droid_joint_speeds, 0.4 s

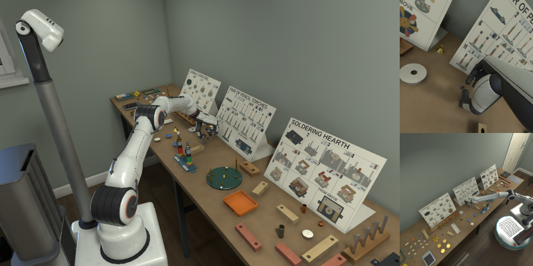R joints -57 58 52 -53 59 54, 586 642 15, 0 1 -100, 99 10 0, 7, tips 24 46 155, 25 88 157, 9 62 105, -14 57 94, -30 56 84. Torso joints 457. Base. Camera 153 -734 827, 24 85 -48, 95 -30 -7

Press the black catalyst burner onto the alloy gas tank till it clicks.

[-0.01, 0.10, -0.08, -0.01, -0.01, 0.02, 0.95, 0.000, 0.000, 0.000, 0.000, 0.000, 0.000, 0.000, 0.000, 0.000, 0.000, 0.000, 0.000, 0.000, 0.000, 0.000, 0.000, 0.000, 0.000, 0.000]
